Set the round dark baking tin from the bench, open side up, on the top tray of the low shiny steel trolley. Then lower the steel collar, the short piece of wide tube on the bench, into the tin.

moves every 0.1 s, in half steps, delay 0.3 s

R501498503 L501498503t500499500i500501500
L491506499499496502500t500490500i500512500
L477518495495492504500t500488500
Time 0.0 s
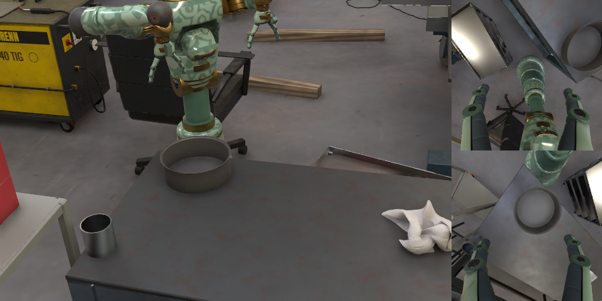C531 R448673636500600500588500547083t500451596i500549597e391640662 L516670678500600500412500453083t500550596i500451597e552637729

L462530488491486506500t500489500i500511500
L450542483490480508500t500492499i500510499
L437552480487474509500t500493500i500511500
L430556475486472510500i500511500
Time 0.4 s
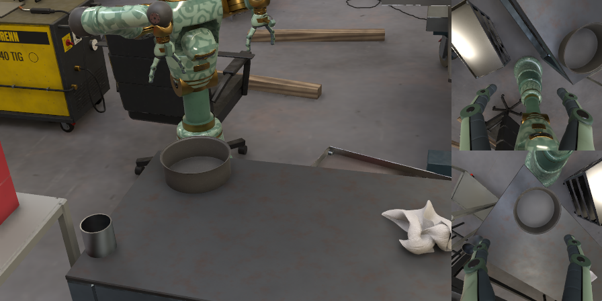C531 R448673636500600501588500547083t500451596i500549597e391640662 L513673677498600498414497449068t500540597i500461597e552638728

L428558476485472512500t500495500i500512500
L428560476485472512500t500494500i500507500
L429560474485472512500t500493500i500505500
L430560475485470512500t500492500i500504500e463520453
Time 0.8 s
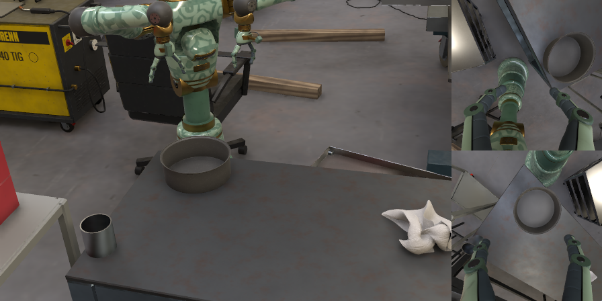C531 R448673636500600501588500547083t500451596i500549597e391640662 L498685671492599487426486434049t500532597i500472597e549641721

L434564478485470512500t500495500e462526455
R500498504 L437566480485470512500t500495500
L447570483485472512500t500496499i500507498
L456572487485474512500t500489497i500517494
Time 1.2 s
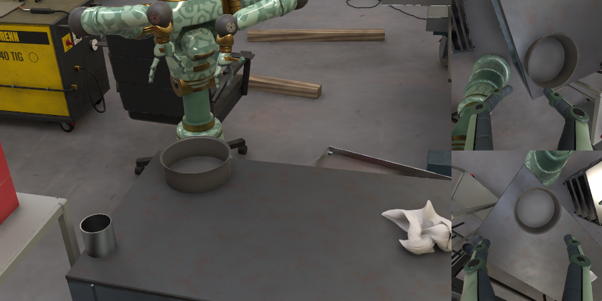C531 R448673636500600501588500547083t500451596i500549597e391640662 L483698665488596474444472422034t500524597i500479597e542646710

L469566490486476510500t500499500i500499500
L480558494489480507500
L487546499492484505500i500491503
L491532499495488504500
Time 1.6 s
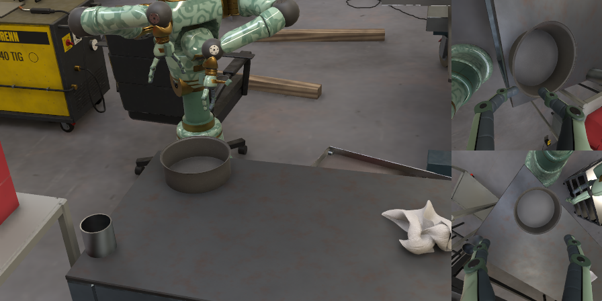C531 R448673636500600501588500547083t500451596i500549597e391640662 L471714660486591462464459416016t500516595i500489594e534656702

L497518501496494502500
hold
hold
hold
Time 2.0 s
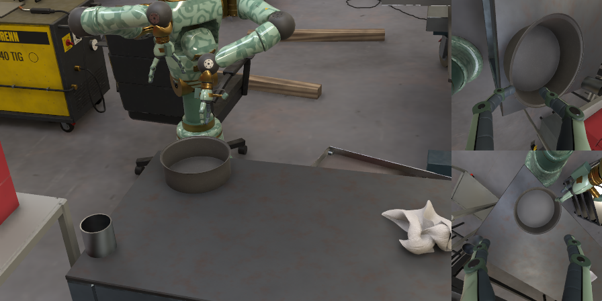C531 R448673636500600501588500547083t500451596i500549597e391640662 L468724659487589455475453415027t500520596i500481597e530665699

hold
hold
L501496506
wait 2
L501502503
L501516503
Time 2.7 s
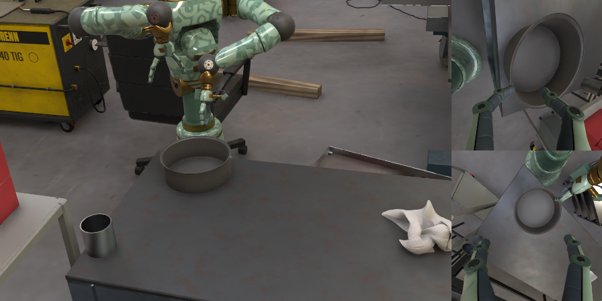C531 R448673636500600501588500547083t500451596i500549597e391640662 L468724659487588455475453415027t500520596i500481597e530666699

L501530503
L501544503e494524499
L498554503e489532498
L498554503e490536501
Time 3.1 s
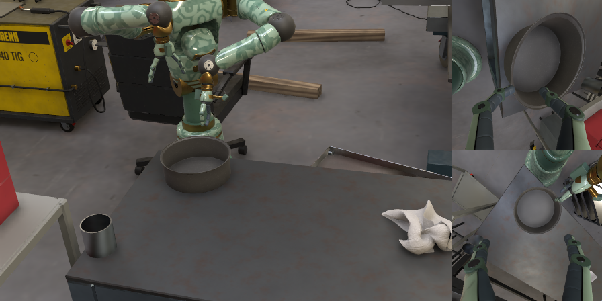C531 R448673636500600501588500547083t500451596i500549597e391640662 L468725659487588455475453415027t500520596i500481597e530667699

L501548503e493530503
L501536503
L500524504
L500512504
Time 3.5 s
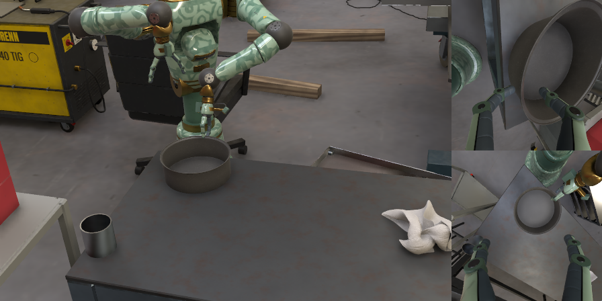C531 R448673636500600501588500547083t500451596i500549597e391640662 L468738659487588455475453415027t500520596i500481597e528676699

L501502503
hold
hold
Lt500495500i500505500
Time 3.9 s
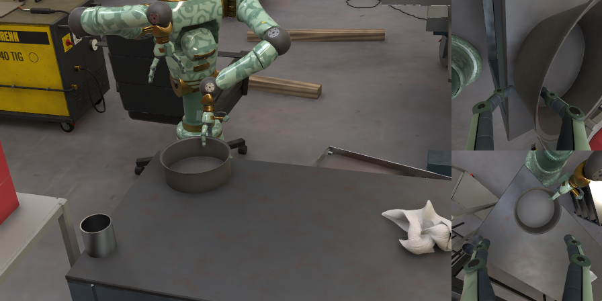C531 R448673636500600501588500547083t500451596i500549597e391640662 L468743660487588455475453415027t500520596i500481597e527678700

hold
Lt500495500i500505500
Lt500495500i500506500
Lt500495500i500505500
Lt500495500i500506500
Lt500495500i500506500
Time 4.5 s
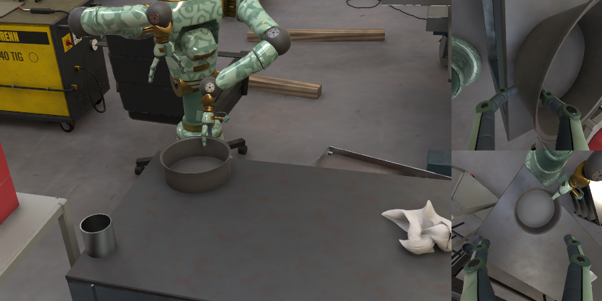C531 R448673636500600501588500547083t500451596i500549597e391640662 L468743659487588455475453415019t500515596i500485597e527678700

Lt500495500i500506500
Lt500495500i500506500
Lt500499500
Lt500488493i500518489
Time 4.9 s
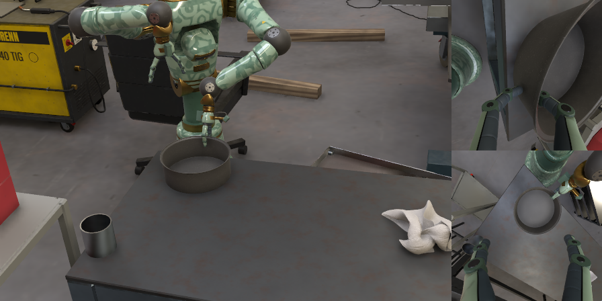C531 R448673636500600501588500547083t500451596i500549597e391640662 L468743659487588455475453415006t500509596i500492597e527678700

Lt500477483i500531472
Lt500471474i500535458
Lt500473476i500535459
Lt500472476
Lt500473477i500535460
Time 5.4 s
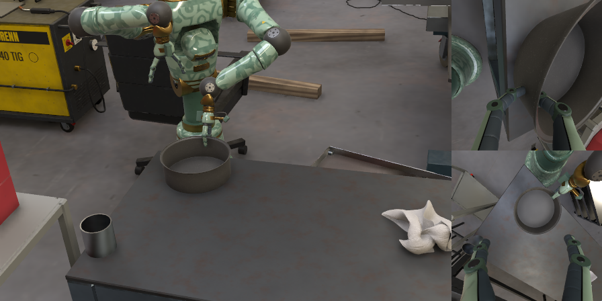C531 R448673636500600501588500547083t500450596i500549597e391640662 L468743659487588455475453415000t500506596i500495597e527678700

hold
L501496503
hold
hold
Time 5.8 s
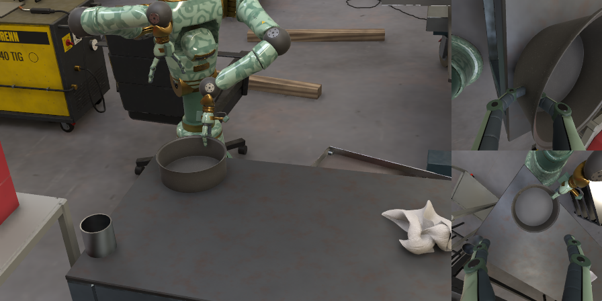C531 R448673636500600501588500547083t500451596i500549597e391640662 L468743659487589456474454415000t500506595i500495597e527678700

L501476503
L502454504
L519440507497492501500
L539434510497484501500
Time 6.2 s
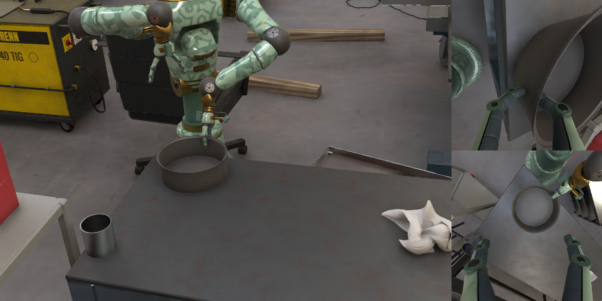C531 R448673636500600501588500547083t500451596i500549597e391640662 L468742659487589456475454415000t500506595i500495597e527678699

L564452514496476502500e550466526
L585476518496468502500e557480538
L595488522497464501500e558492546
L595490522497462501500e556494549
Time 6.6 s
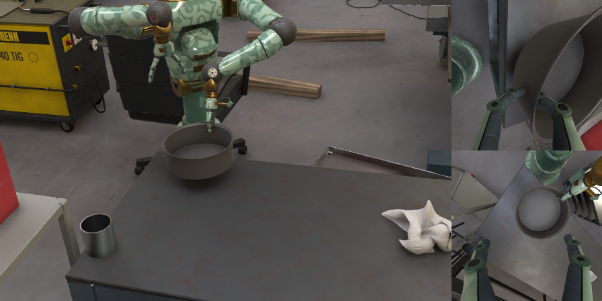C531 R448673636500600501588500547083t500451596i500549597e391640662 L474730661491589455482454413000t500506596i500496596e532671701

L593492525497464501500e552496553
L592492527497464501500e548494556
L593494532497464501500e545498561
L594496535498464499500e542500564
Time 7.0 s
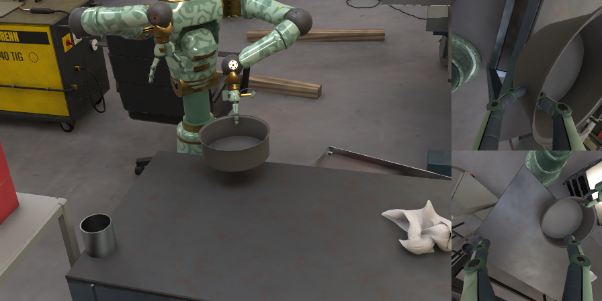C531 R448673636500600501588500547083t500451596i500549597e391640662 L495728665503589454506454412000t500506596i500496596e544668710

L593496537498464499500e539496567
L591496540497464501500e533494568
L588498543496464500500e529496570
L587498545497464498500e523500569
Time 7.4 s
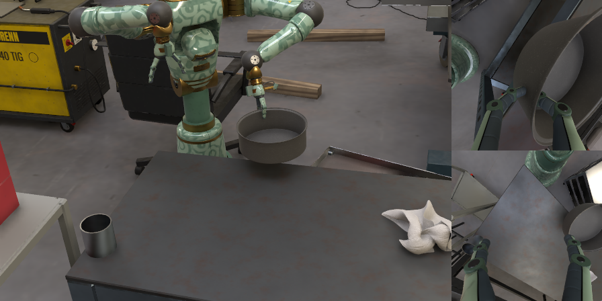C531 R448673636500600501588500547083t500450596i500549597e391640662 L516727672516589457530454416000t500506596i500496596e555667724

L588498548498464499500e519498571
L587502550498464499500e514498568
L583514552497464498500e508504562
L580528553497464498500e504512557
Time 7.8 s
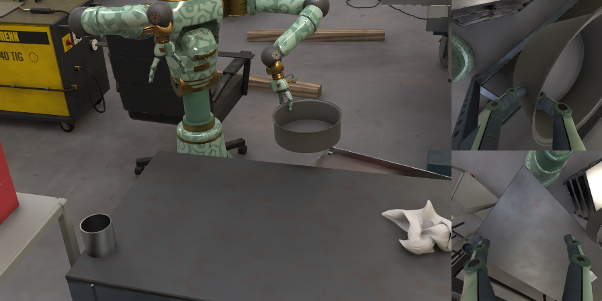C531 R448673636500600501588500547083t500450596i500549597e391640662 L536728681527589463552454428000t500506596i500496596e561666740

L575542554498466499500e502512546
L569552552499468497500
L563558551499470497500
L558564550498472499500
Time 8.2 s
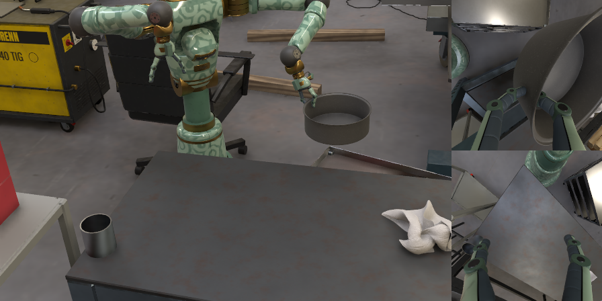C531 R448673636500600500588500547083t500450596i500549597e391640662 L555733692536589472570454446000t500506596i500496596e564666755

L555568551497472498500
L554568550498472496500
L553566552499472497500
L550568552499472497500
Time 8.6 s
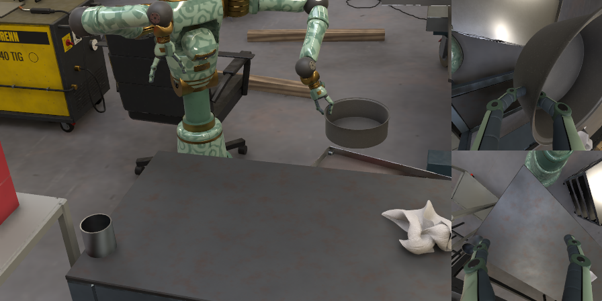C531 R448673636500600500588500547083t500450596i500549597e391640662 L569747704541589481581454463000t500506596i500496596e564670761

L549568554499472497500e494528482
L548568556499474497500
L546566555499474497500
L543562553499474497500
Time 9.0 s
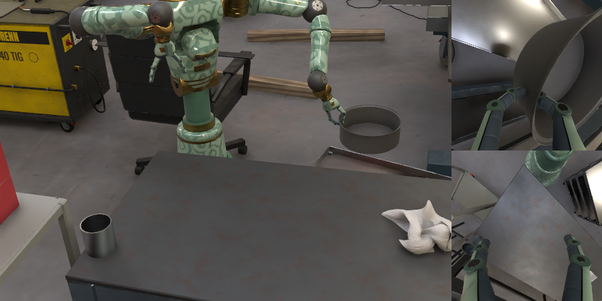C531 R448673636500600500588500547083t500450596i500549597e391640662 L582764715545589491587454481000t500506596i500496596e563677761

L536552544499476497500
L530542535499482497500
L522530525499488497500
L513518517499492497500
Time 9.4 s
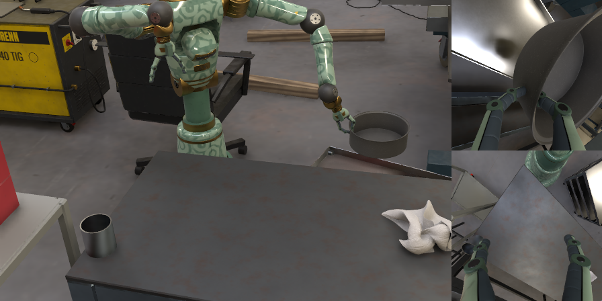C531 R448673636500600500588500547083t500450596i500549597e391640662 L592779727546589500589454499000t500506596i500496596e560685757

L505506510
L501498503500498496500
hold
hold
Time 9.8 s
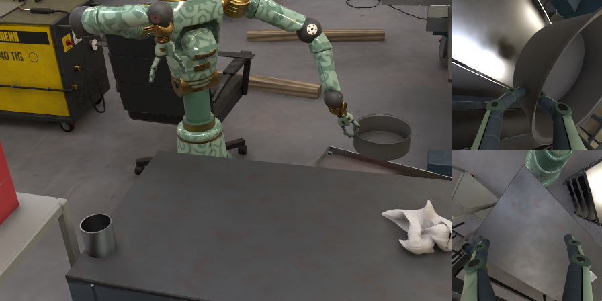C531 R448673636500600500588500547083t500450596i500549597e391640662 L596786732545589503589455507000t500506596i500496596e557692754

hold
hold
hold
L498496499500500496500
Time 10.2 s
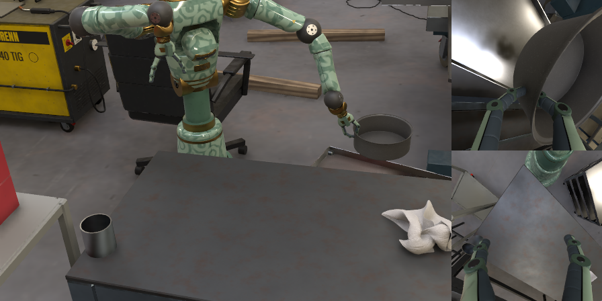C531 R448673636500600500588500547083t500450596i500549597e391640662 L596786732546589504588454507000t500506596i500496596e557692754

hold
hold
hold
R496502502 L497498501
R497510501e504520493 L497506501e499514506
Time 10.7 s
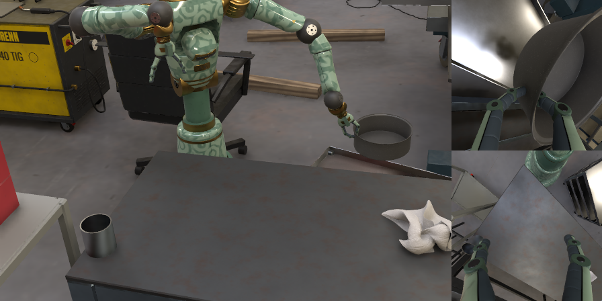C531 R448673636500600500588500547083t500451596i500549597e391640662 L596786732547588504588453507000t500506596i500496596e557692754

R497522501e504540490 L497518501e498530515
R497532501e504550490 L499528502e497542520
R497538501e504556490 L499536502e495550516
R496548502e504560490 L499546502e492558509
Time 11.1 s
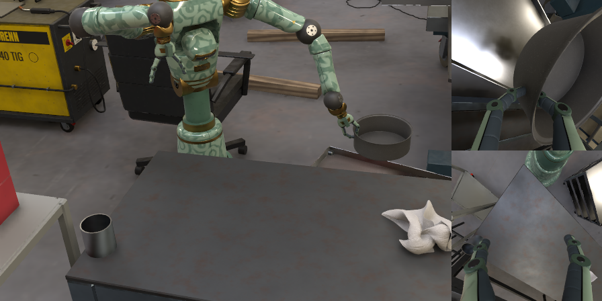C531 R448675636500600500588500547083t500450596i500549597e391644661 L596788732546588504588453507000t500506596i500496596e557696756

R496550502e503560492 L500546500e492558505
R497544501e505554492 L498540499e496550507
R497542501e505552492 L497538501e497548505
R498538503e504550493 L499536502e499544506
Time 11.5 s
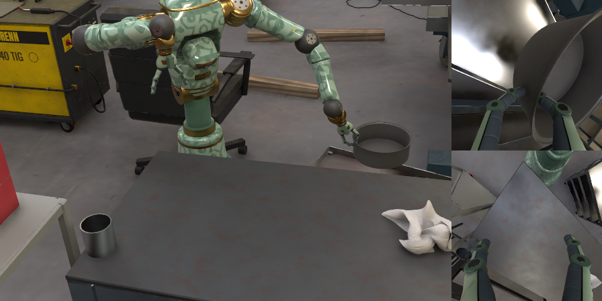C531 R448683636500600500588500547083t500450596i500549597e391654660 L596796732546588504588453507000t500506596i500496596e556705758

R498538503e504548493 L499536502e499546506
R497540501e504550493 L500536500e499546506
R497540501e504552493 L500538500e500546504
R497540501e504552493 L498538499e500546504
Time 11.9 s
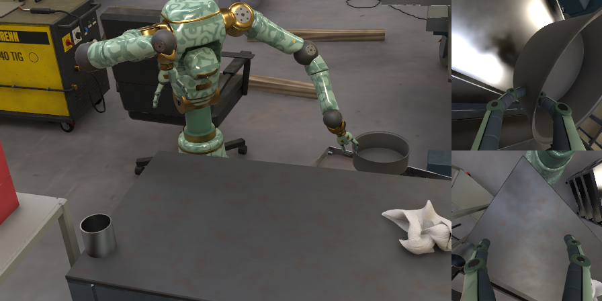C531 R448693636500600500588500547083t500450596i500549597e391666659 L596806732546588504588453507000t500506596i500496596e555715759

R497540501e504552493 L497536501e499546506
R496540502e504550493 L499536502e499544506
R496540502e504550493 L499538502e500546504
R499542502e505554492 L498540499e497550505
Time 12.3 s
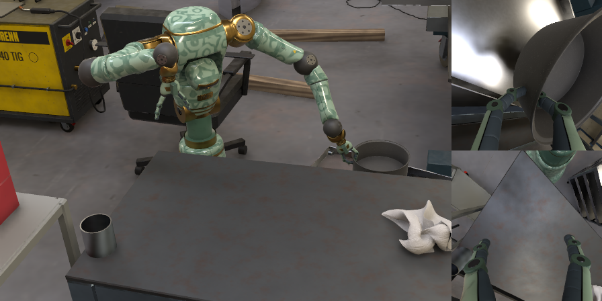C531 R448702636500600500588500547083t500450596i500549597e392677658 L596815732546588504588453507000t500506596i500496596e555726761

R499542502e505552492 L500536500e497548505
R496538502e504550493 L499534502e499544506
R496536502e505550492 L497534501e497546508
R496532502e508550491 L498530499e498544511
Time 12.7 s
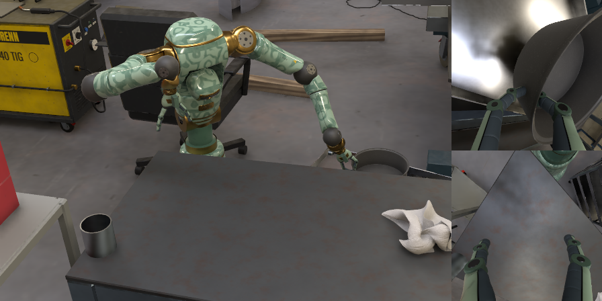C531 R448712636500600500588500547083t500450596i500549597e392689656 L596825732546588504588453507000t500506596i500496596e555736762

R499522502e508544491 L500520500e501534513
R499512502e509528494 L500508500e497524508
R496502502e505514496 Le493512503
hold
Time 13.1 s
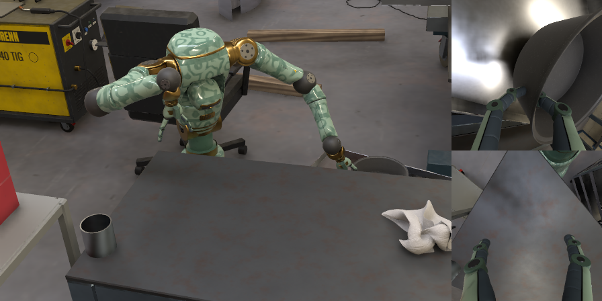C531 R448721636500600500588500547083t500450596i500549597e393702655 L596834732546589504588453507000t500506596i500496596e555747765

hold
hold
hold
L499502502
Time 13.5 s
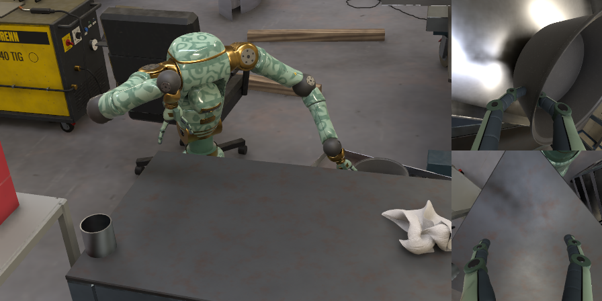C531 R448721636500600500588500547083t500450596i500549597e393704654 L596834732546588504588453507000t500506596i500496596e554749766

L499506502
L498508499
L498508499
L499506502
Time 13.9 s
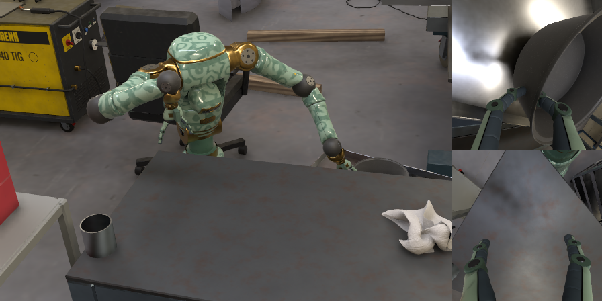C531 R448721636500600500588500547083t500450596i500549597e393704654 L596835732546588504588453507000t500506596i500496596e554749765

L499506502
L498508499
L498508499
L499506502
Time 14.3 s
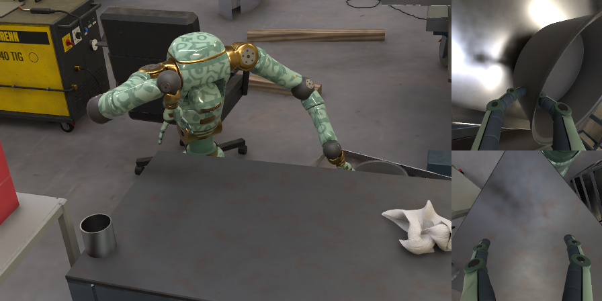C531 R448721636500600500588500547083t500450596i500549597e393704654 L596837732546588504588453507000t500506596i500496596e553751764

L499506502
L500506500
L498506499
L497506501
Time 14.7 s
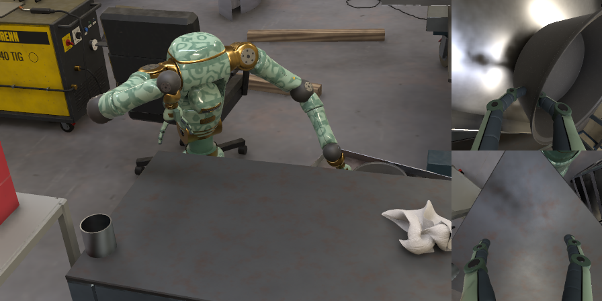C531 R448721636500600500588500547083t500450596i500549597e393704654 L596840732546588504588453507000t500506596i500496596e551753762

L499506502
L500506500
L500508500499500497500i500534462
L499496502
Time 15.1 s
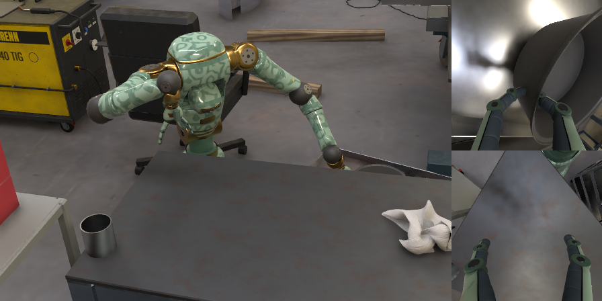C531 R448721636500600500588500547083t500450596i500549597e393704654 L596842732546588504588453507000t500506596i500496596e550755761

Lt500471476i500533465
hold
hold
hold
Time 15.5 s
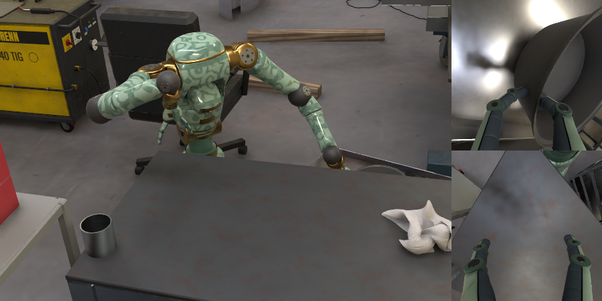C531 R448722636500600500588500547083t500450596i500549597e393704654 L596843732547588504588453507000t500506596i500497595e550755760

hold
L498496499t500475480i500532470
L500496500500500500500t500488494i500516491
L500496500t500501500i500499500
L499492502t500503500i500497500
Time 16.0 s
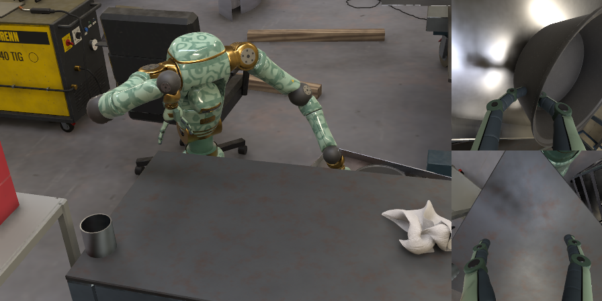C531 R448721636500600500588500547083t500450596i500549597e393704654 L596843732547588504588453507000t500506596i500496596e550755760

L499480502t500505500i500495500
L499466502t500513500i500487500
L498452499t500511500i500487500
L497442501t500507500
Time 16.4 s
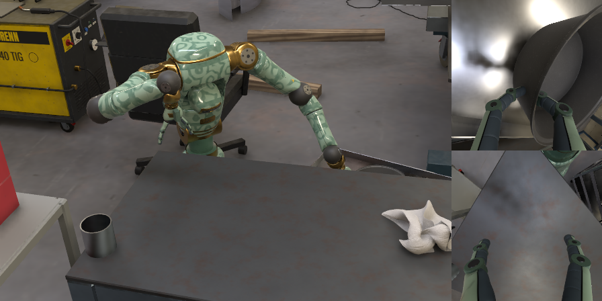C531 R448721636500600500588500547083t500450596i500549597e393704654 L596842732546589504588454507003t500508596i500494596e550755761

L499440502i500495500
L499446502
L497458501
L497472501
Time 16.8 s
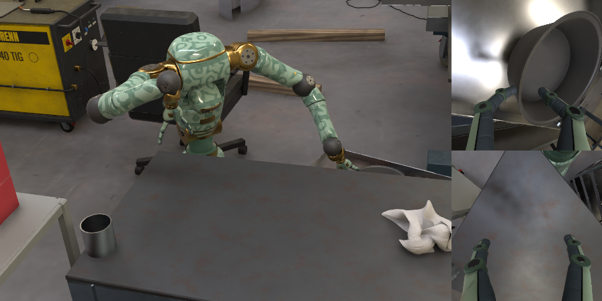C531 R448721636500600500588500547083t500450596i500549597e393704654 L596832732547588504588453507026t500519596i500482596e555747767

L499484502
hold
hold
hold
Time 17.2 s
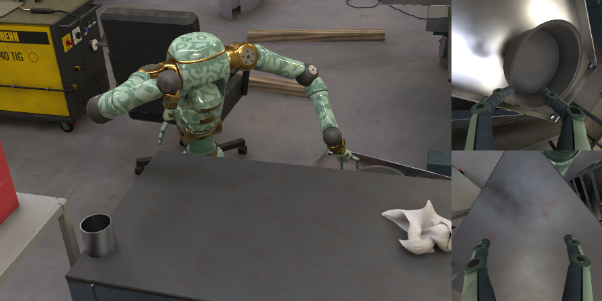C531 R448721636500600500588500547083t500450596i500549597e393704654 L596823732547588504588453507027t500519596i500481596e557740771

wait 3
R498498499500496500500
R499498494499490497500
R501498491498486496500
R500498488498482496500
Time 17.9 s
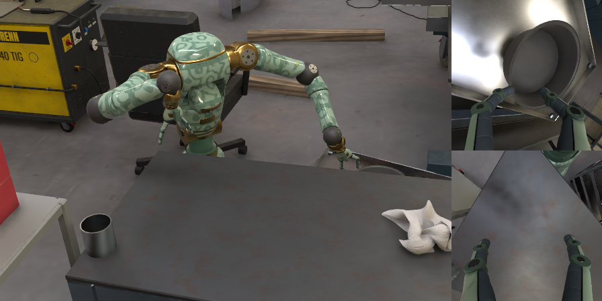C531 R448721636500600500588500548083t500450596i500549597e393704654 L596823732547588504588453507027t500519596i500481596e558740771

R501498484498478496500
R503498480498472496500
R502498478496468495500
R501498475494464494500e504494500
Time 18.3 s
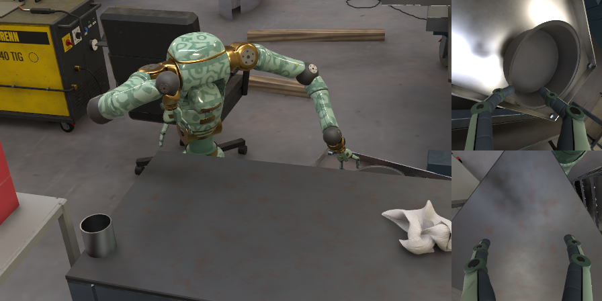C531 R448721633502600499582499558083t500450596i500549597e393704654 L596823732547588504588453507027t500519596i500481596e558740771

R499498471493460496500
R499496468492456495500
R499498464490452496500
R498498461488450497500
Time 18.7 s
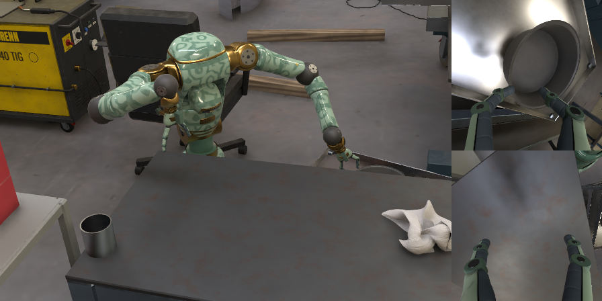C531 R449721628506600497564498577083t500450596i500549597e394704654 L596823732547588504588453507027t500519596i500481596e558740771

R495498459487446499500e508496498
R493498458484444499500e506492499
R490498456483442501500
R486498454482438503500
